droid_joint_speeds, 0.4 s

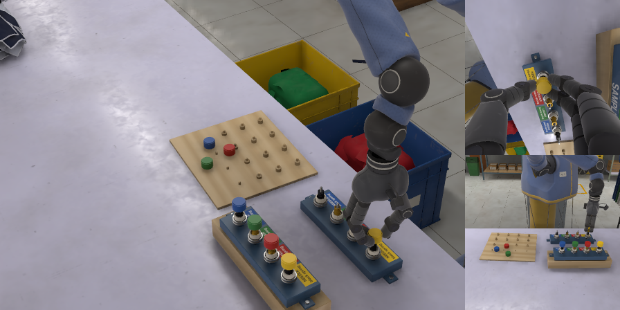R joints -40 138 32 114 -58 25 -154, 697 -368 1001, -1 1 -100, 57 -82 -1, 17, tips 0 -21 176, 15 19 178, -15 18 178. Torso joints 625. Base. Camera 1848 -162 2124, -71 -32 -62, -38 92 -4

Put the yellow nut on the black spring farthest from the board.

[0.01, 0.01, -0.03, 0.02, 0.04, -0.04, -0.21, 0.98, 0.000, 0.000, 0.000, 0.000, 0.000, 0.000, 0.000, 0.000, 0.000, 0.000, 0.000, 0.000, 0.000]
